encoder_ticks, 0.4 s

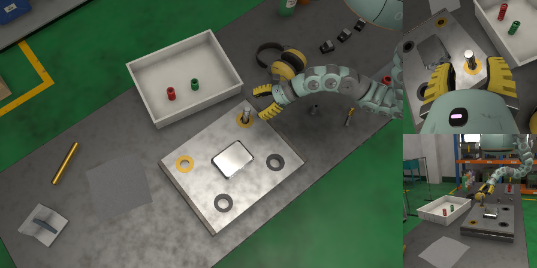R joints 116 -9 5 34 41 -21 141, 242 -302 102, 24 -76 -60, -96 -29 -1, 55. Torso joints 750. Camera 785 -397 1159, -37 -7 -93, -13 99 -2
3370,1942,2104,2433,2517,1807,3657,55,750

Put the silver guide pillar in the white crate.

3362,1942,2104,2429,2517,1813,3652,54,750
